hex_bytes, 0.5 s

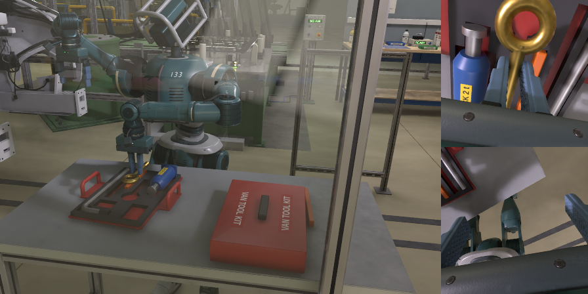R -521 298 1397, 0 100 0, -89 0 45, 110. L -269 547 1180, 1 100 0, -97 1 25, 14. Base. Camera 641, 1 36 93, 100 -2 0

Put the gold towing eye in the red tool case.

8008008008008008000007FF833935800800800FF2800800800
